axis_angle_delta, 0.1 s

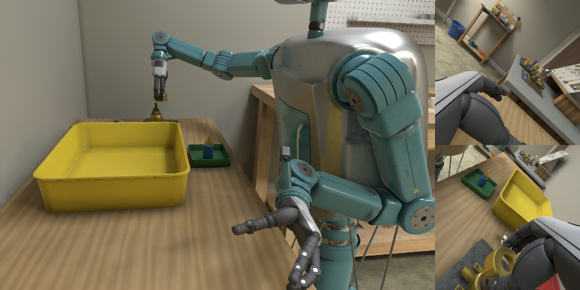R 492 -519 137, 1 -1 -100, 18 98 -1, 45, tips 15 16 125, 22 76 125, 4 77 126. L 362 399 78, 88 46 -13, 47 -87 17, 96, tips 15 12 123, 21 -106 124, 4 -106 125. Base. Camera 522 797 390, -18 -93 -33, -98 18 4

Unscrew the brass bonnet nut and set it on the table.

right position: -3.5 2.0 -2.9; rotation: -0.51 -0.85 0.13 0.2; gripper: 3.0; thumb: 0.2 2.7 -0.6; index: -0.2 -1.7 -0.3; middle: 0.0 -1.0 -0.3
left position: 0.0 0.0 0.0; rotation: -0.10 -0.99 0.01 0.1
base: 0.0 0.0 0.0
